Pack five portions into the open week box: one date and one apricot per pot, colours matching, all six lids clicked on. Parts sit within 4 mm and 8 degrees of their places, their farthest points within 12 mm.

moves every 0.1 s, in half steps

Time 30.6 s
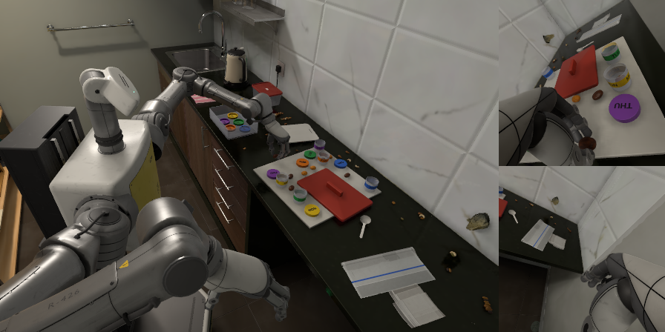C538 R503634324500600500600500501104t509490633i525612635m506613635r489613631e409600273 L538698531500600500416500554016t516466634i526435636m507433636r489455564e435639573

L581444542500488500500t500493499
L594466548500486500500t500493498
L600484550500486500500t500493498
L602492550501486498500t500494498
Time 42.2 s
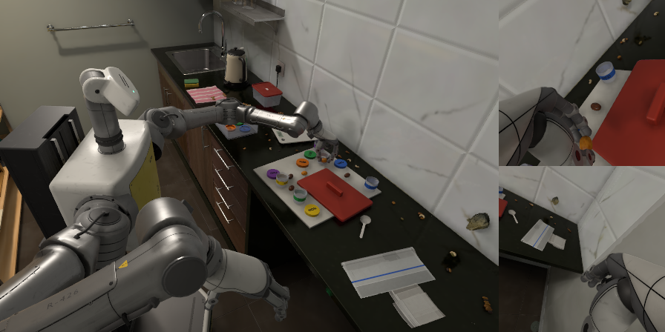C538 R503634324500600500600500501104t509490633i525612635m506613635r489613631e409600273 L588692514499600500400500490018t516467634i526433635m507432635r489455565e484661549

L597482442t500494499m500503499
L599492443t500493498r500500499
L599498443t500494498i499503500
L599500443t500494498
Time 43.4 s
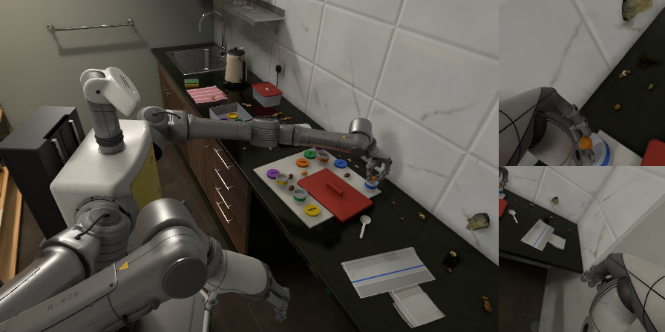C538 R503634324500600500600500501104t509490633i525612635m506613635r489613631e408600273 L631695491500600500400500490017t516466634i526433636m507432635r489455564e518650495

Lt500494498
Lt500494499
L493500502t500494499
Lt500494499
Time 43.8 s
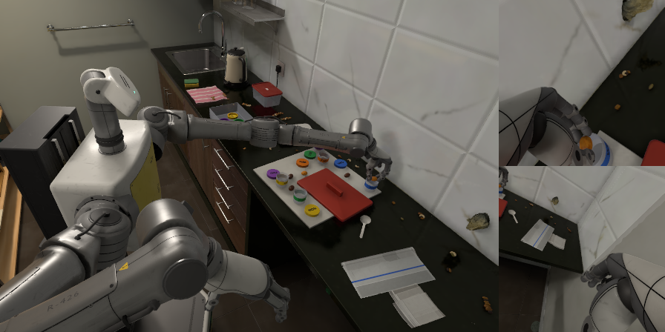C538 R503634324500600500600500501104t509490633i525612635m506613635r489613631e408600273 L631695491500600501400500490018t516466634i526433636m507432635r489455564e518650495

Lt500494498
Lt500494498
Lt500494498
Lt500494499
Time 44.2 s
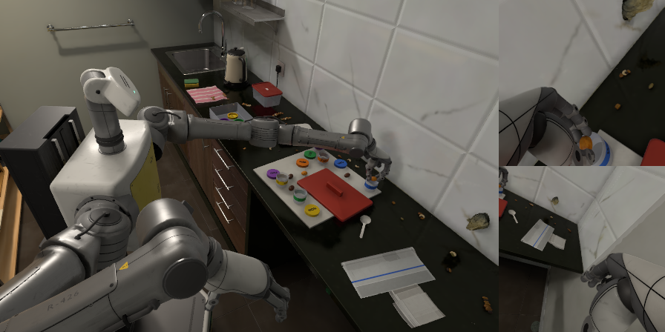C538 R503634324500600500600500501104t509490633i525612635m506613635r489613631e408600273 L631695491500600501400500490017t516466634i526433636m507432635r489455564e517650496

Lt500497499i500502499m500502499
Lt500499500i500500501m500501500
Lt500501500i500499500m500499500
Li500499500
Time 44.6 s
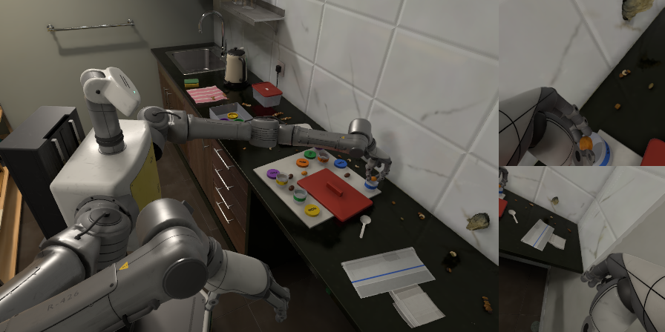C538 R503634324500600500600500501104t509490633i525612635m506613635r489613631e408600273 L631695491500600500400500490019t516467634i526432637m507432636r489455564e517650496

Lt500501500i500499500m500498500
Lt500501500i500498500
Lt500503500i500497500m500497500
Lt500502500r500500501
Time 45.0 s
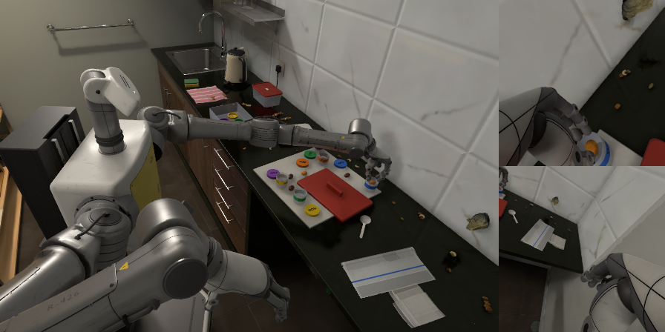C538 R503634324500600500600500501104t509490633i525612635m506613635r489613631e408600273 L631695491500600500400500490023t515469634i526430636m507429636r489455564e517650496

Li500497500m500499500r500501504
Li500499499r500501505
L489490507t500502500i500498499m500498500r500501505
L480474517498500499500t499504500i500496500m500496500r500500504
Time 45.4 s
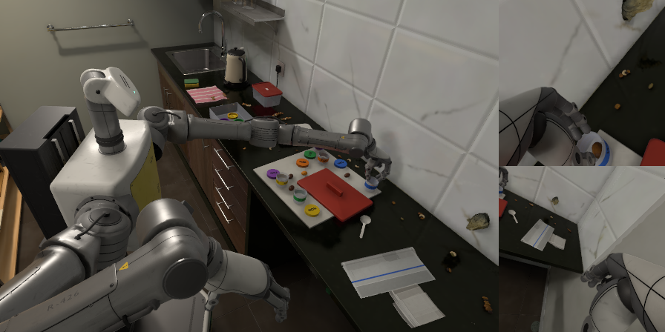C538 R503634324500600500600500501104t509490633i525612635m506613635r489613631e408600273 L631695491500600501400500490026t515470634i526428635m507428636r489456569e517651497

L464468535
L445474556i500498500e468514603
L432490571
L426500576
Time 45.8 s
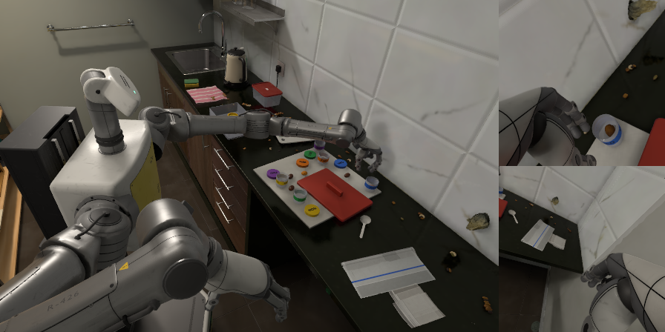C538 R503634324500600500600500501104t509490633i525612635m506613635r489613631e408600273 L623690499501600500401501490033t515474634i526425636m507424636r489456571e510654517

L436512564
L457522545
L476522522
L491512508
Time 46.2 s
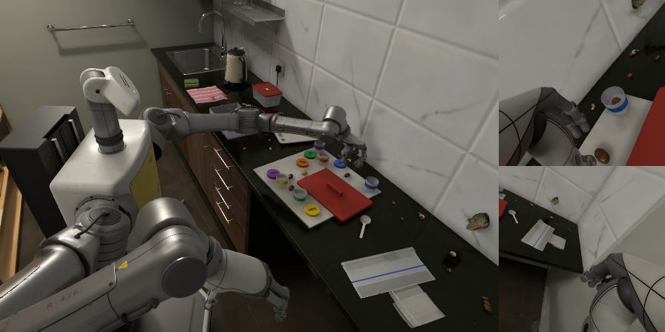C538 R503634324500600500600500501104t509490633i525612635m506613635r489613631e408600273 L612694510501600500400501490033t514474634i526425636m507424636r489456571e502659530

hold
L497498501
hold
L497510501
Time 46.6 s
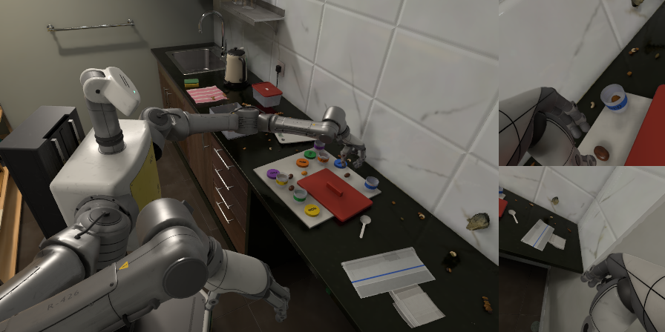C538 R503634324500600500600500501104t509490633i525612635m506613635r489613631e408600273 L612694510500600500400500490033t514474634i526425636m507424636r489456571e501659530

L497530501
L498546499
L498550499
L497542501500500500500t501495500i500504500m500504500
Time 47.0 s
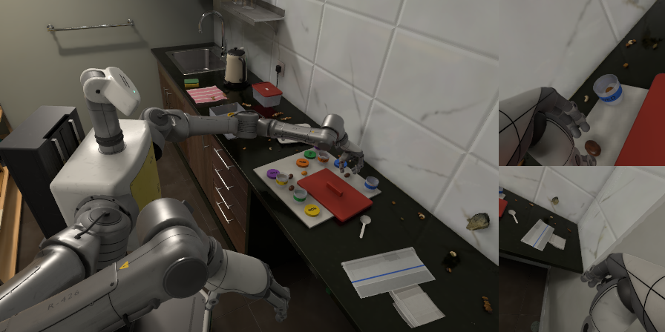C538 R503634324500600500600500501104t509490633i525612635m506613635r489613631e408600273 L612704510500600500400500490033t515474634i526425636m507424636r489456571e501663529

L497532503t501492500i500508500m500508500
L497518501t502489500i500510500m500510500
L498506499t501495500i500506500m500506500
Lt500500499i499501500m500501500
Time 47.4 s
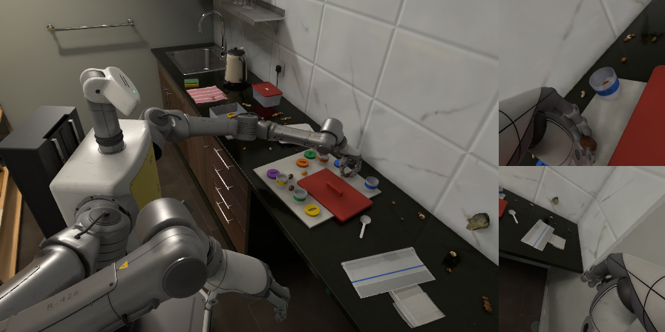C538 R503634324500600500600500501104t509490633i525612635m506613635r489613631e408600273 L612707510500600500400500490019t516467635i526433636m507432636r489456571e500665529

Lt500495498i499502499m500503498r500500499
Lt501493498r500500497
Lt501493499i500503499
Lr500500497
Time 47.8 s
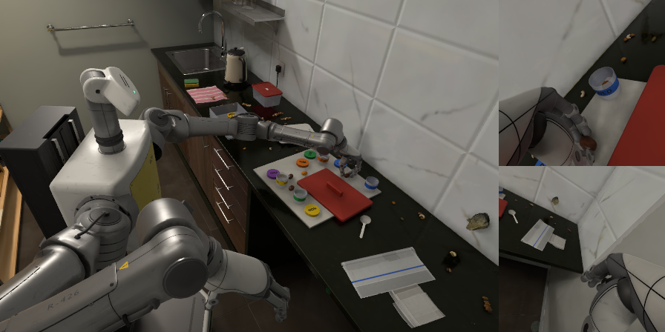C538 R503634324500600500600500501104t509490633i525612635m506613635r489613631e408600273 L612707510500600500400500490018t516467634i526433635m507432635r489456568e500665529

Lr500500497
Lt500494498r500500497
hold
L497496501t500494498r500499498
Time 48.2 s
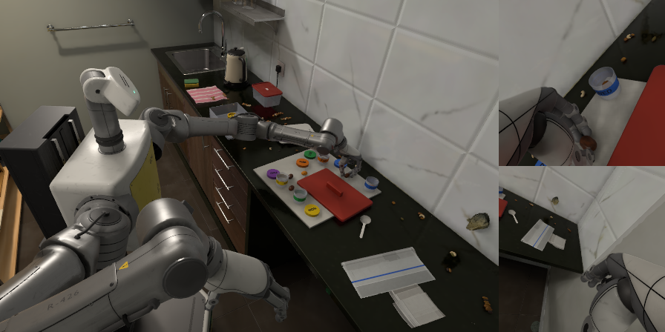C538 R503634324500600500600500501104t509490633i525612635m506613635r489613631e408600273 L612707510500600500400500490018t516467634i526433635m507432635r489456565e500665529

L498478499500498500500
L501454498500494500500
L510428488500488500500
L522420475500482500500
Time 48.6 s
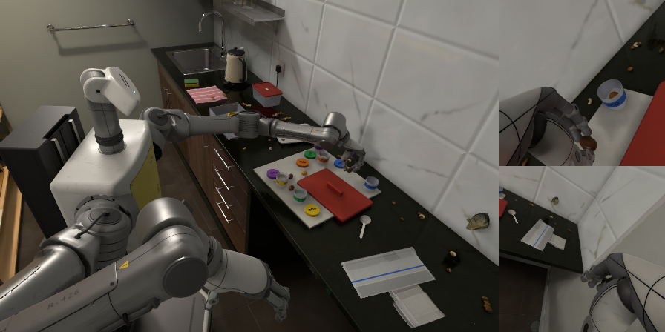C538 R503634324500600500600500501104t509490633i525612635m506613635r489613631e408600273 L613697509500600499401500484018t516466634i526433635m507432635r489455564e502662528

L543436457500480500500
L558462441500480500500
L566488430502480501500t500495499
L563506434502480501500
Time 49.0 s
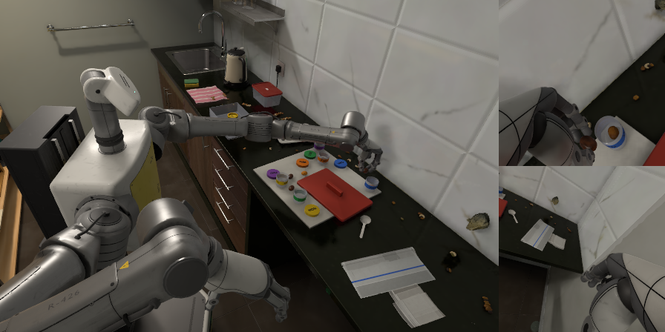C538 R503634324500600500600500501104t509490633i525612635m506613635r489613631e409600273 L625691497499600499405498470018t516467634i526433635m507432635r489455564e513654509

L545520451501486498500
L523526474501492496500
L506520494
L500510500501498498500
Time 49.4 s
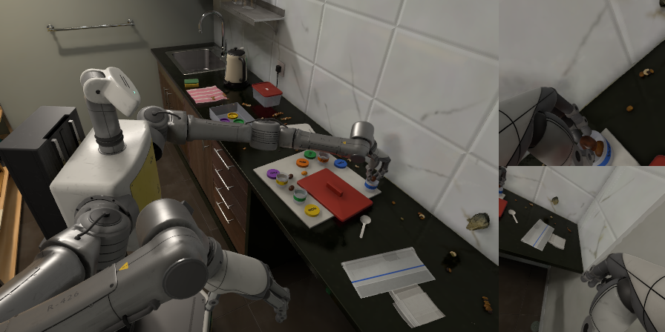C538 R503634324500600500600500501104t509490633i525612635m506613635r489613631e408600273 L631695492500600499406499465018t516467634i526433635m507432635r489455564e518651492

hold
hold
Lt500496499i499502499
Lt500499500i500501500m500501500
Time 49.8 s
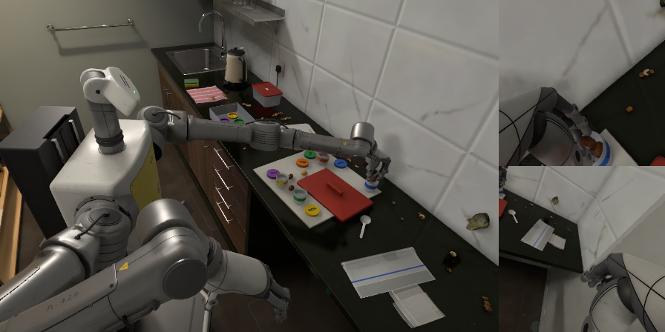C538 R503634324500600500600500501104t509490633i525612635m506613635r489613631e408600273 L631695491500600499406500465018t516467634i526433635m507432635r489455564e518650491

Lt500501500i500499500m500499500
hold
Lt500501500i500499500m500499500
Lt500501500i500499500m500498500
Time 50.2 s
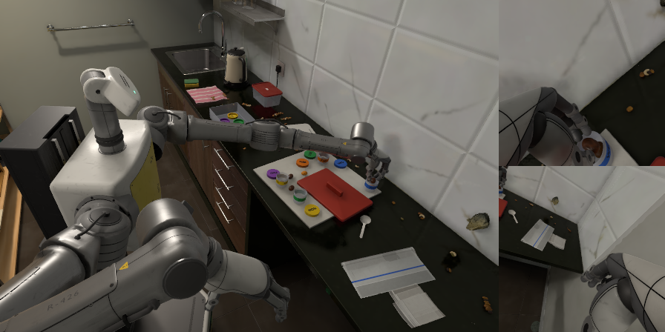C538 R503634324500600500600500501104t509490633i525612635m506613635r489613631e408600273 L631695491500600499406500465020t515468634i526432635m507431635r489455564e518651491

Lt500503500i500496500m500497500r500500502
Li500496500m500497500r500501504
Lr500501505
Lr500501504
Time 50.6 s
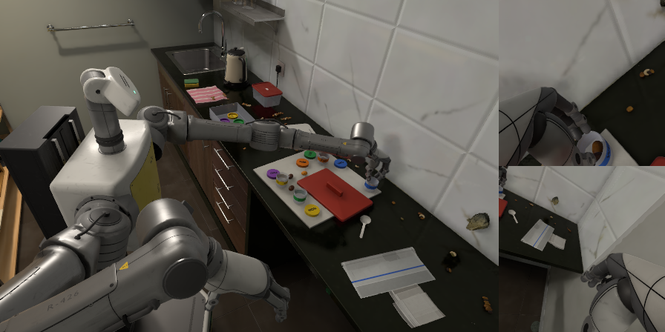C538 R503634324500600500600500501104t509490633i525612635m506613635r489613631e408600273 L631695491500600499406500465027t515471634i526428635m507428635r489456568e518651491

L492496504t500501500i500499500m500499500r500500503
L477484507t500502500i500498500m500498500r500500502
L455472515500498500500e482518586
L425472525
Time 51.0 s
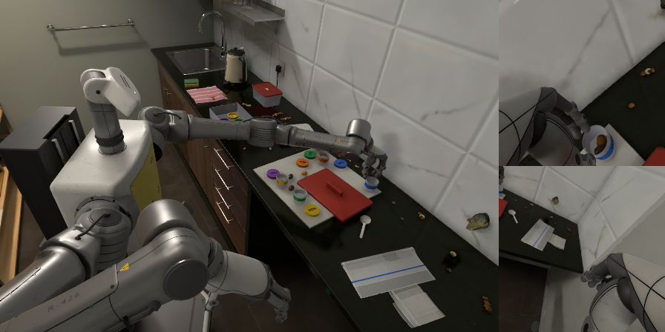C538 R503634324500600500600500501104t509490633i525612635m506613635r489613631e408600273 L626692493500600500407500464030t515472634i526426636m507426635r489456571e516653501

L402480532500496500500
L388490536499496502500
L388494536499496502500
L388498536499496502500
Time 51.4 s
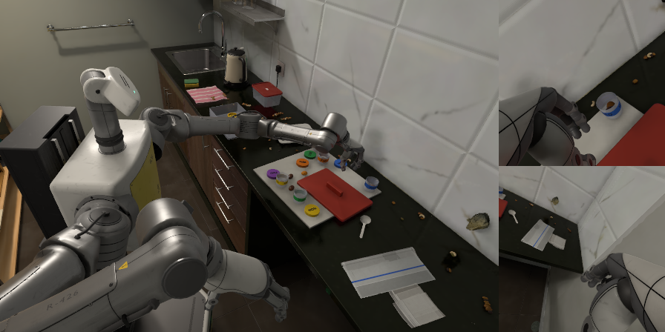C538 R503634324500600500600500501104t509490633i525612635m506613635r489613631e408600273 L604690499502600501408502461031t515473634i526426636m507426635r489456571e503662526

L389498535499496504500e434522584
L389500535499496504500e436510579
L388502536499496504500
L390506537499496502500
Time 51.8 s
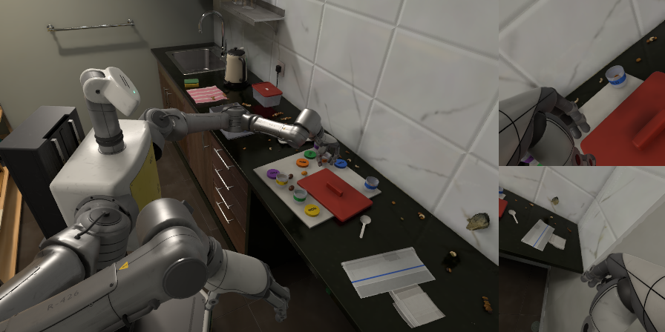C538 R503634324500600500600500501104t509490633i525612635m506613635r489613631e408600273 L581690506501600500409501458031t515473634i526426636m507426635r489456571e489665543

L395510534499496502500
L417518524
L443524516499498504500
L470518508
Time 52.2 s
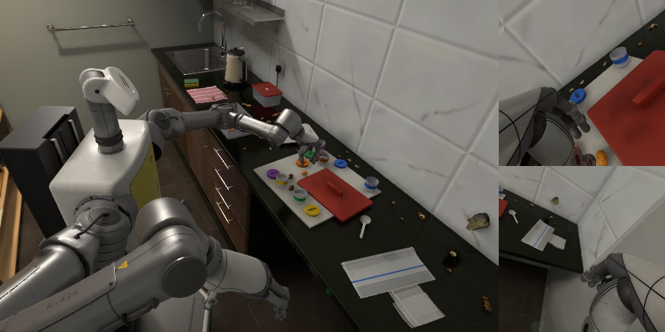C538 R503634324500600500600500501104t509490633i525612635m506613635r489613631e409600273 L566694511501600500410501457031t515473634i526426636m507426635r489456571e476668553

hold
hold
hold
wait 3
L500498500
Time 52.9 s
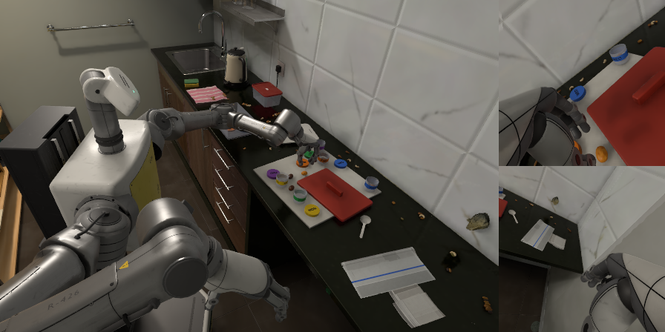C538 R503634324500600500600500501104t509490633i525612635m506613635r489613631e409600273 L566694511500600500410500457031t515473634i526426636m507426635r489456571e475668553

hold
hold
hold
L497520501
L497542501
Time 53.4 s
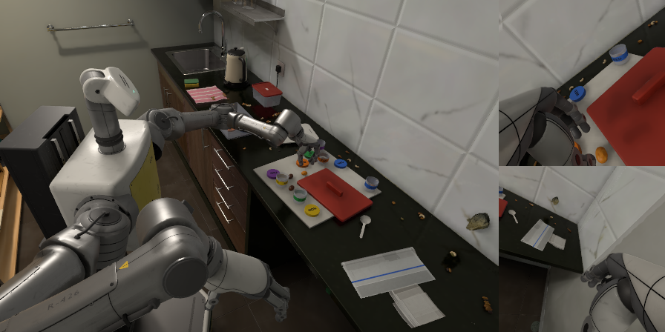C538 R503634324500600500600500501104t509490633i525612635m506613635r489613631e409600273 L566694511500600500410500457031t515473634i526426636m507426635r489456571e475669553

L497552501
L497546501
L497536501
L498524499t500498500i500502500m499502500
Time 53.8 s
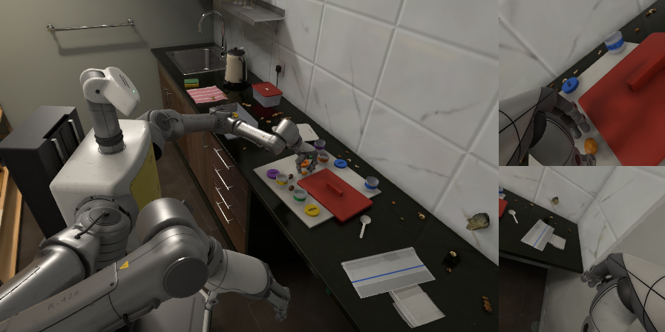C538 R503634324500600500600500501104t509490633i525612635m506613635r489613631e409600273 L566705511500600500410500457031t515473634i526426636m507426635r489456571e473674552

L498512499t501495500i500505500m499505500
L497506501i500505500m500505500
Lt501496500i500506500m500505500
Lt501496500i500506500m500505500
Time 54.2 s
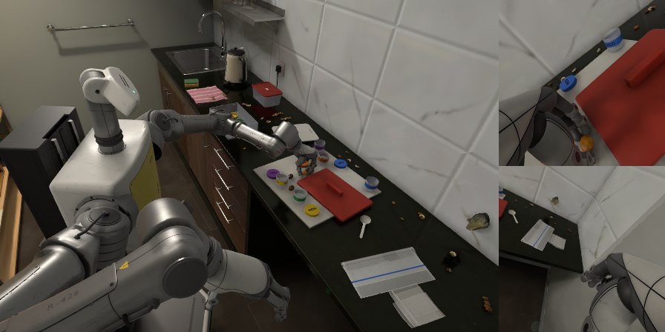C538 R503634324500600500600500501104t509490633i525612635m506613635r489613631e409600273 L566707511500600500410500457021t515469634i526431636m507431635r489456571e472675552

Lt500501500i499501500m500505500
Lm500505500
L498500499t500497499i499504499m500501499
Lt501492499i500505499m500501499r500500498
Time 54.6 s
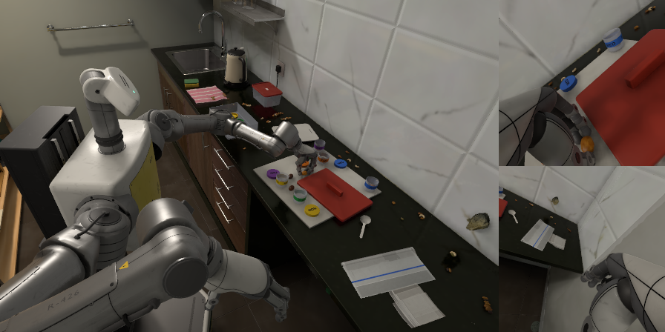C538 R503634324500600500600500501104t509490633i525612635m506613635r489613631e409600273 L566707511500600500410500457020t515470634i525433636m507435636r489456571e472675552

Lt501493499m500500499r500500497
Lr500500497
Lr500500497
Lm500501500r500499497
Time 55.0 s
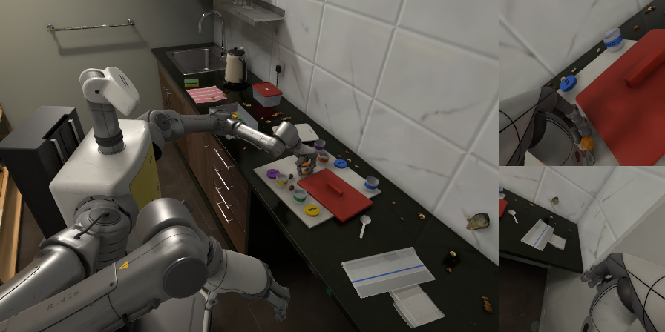C538 R503634324500600500600500501104t509490633i525612635m506613635r489613631e409600273 L566707511500600500410500457018t515468634i526434636m507434635r489456567e472675552

Lt501493498i499504499m500502499
L500496500r500499498e504492501
L498476499500504500500
L497452497500510500500r500500499
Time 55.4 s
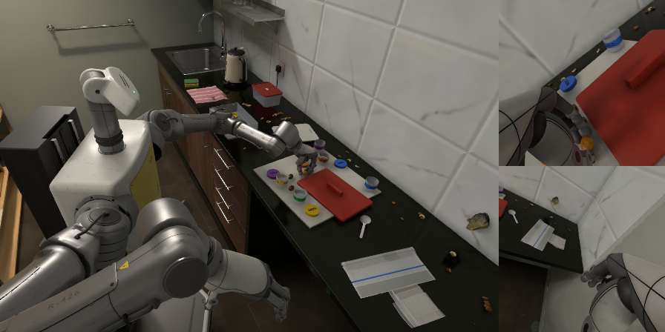C538 R503634324500600500600500501104t509490633i525612635m506613635r489613631e409600273 L566706511500600500409500457017t516468634i526433636m507435635r489455565e473673553

L493430477500520500500
L487422454500526500500
L478438428500530500500
L475460411500532500500
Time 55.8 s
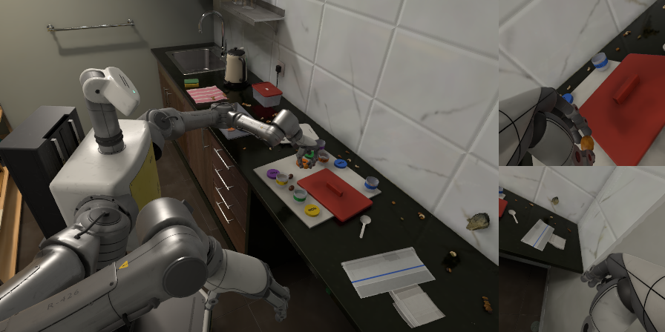C538 R503634324500600500600500501104t509490633i525612635m506613635r489613631e409600273 L564692502500600500404500473017t516467634i526433636m507435635r489455564e476667553

L473482399500534500500
L473494399500532500500
L473504399500532500500e530510472
L473510406498530499500
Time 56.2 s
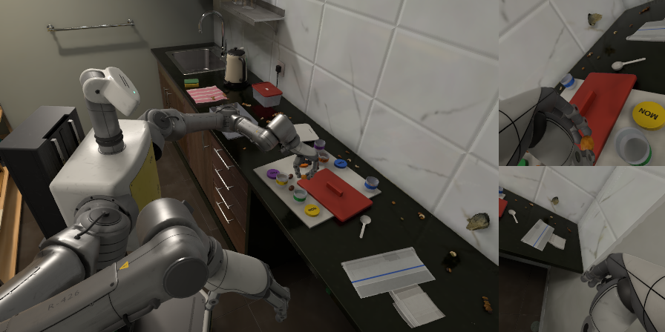C538 R503634324500600500600500501104t509490633i525612635m506613635r489613631e409600273 L560690484500600501400500493017t516467634i526433636m507435635r489455564e482669548

L478520428497522501500
L486528458497514501500
L495520484
hold
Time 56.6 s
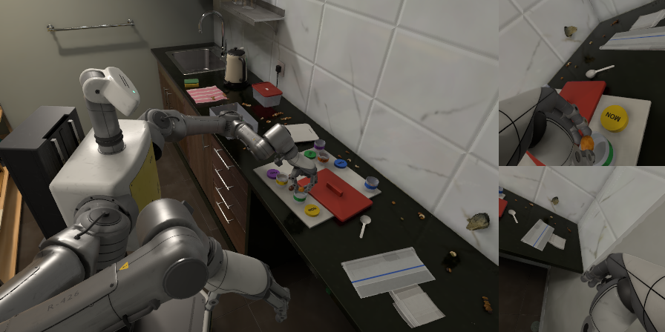C538 R503634324500600500600500501104t509490633i525612635m506613635r489613631e409600273 L556695471500600500400500508017t516467634i526433636m507435635r489455564e484672544

hold
L497498501
Lt501495499m500501500
Lt500498500i500501500m500501500
Lt500501500i500499500m500499500
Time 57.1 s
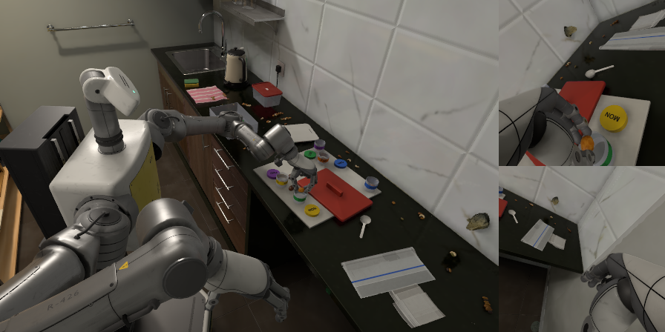C538 R503634324500600500600500501104t509490633i525612635m506613635r489613631e409600273 L556695471500600500400500508018t516468634i526433636m507435635r489455564e484672544

hold
Lt500501500i500499500m500499500
Lt500501500i500499500m500499500
Lt500503500i500497500m500497500
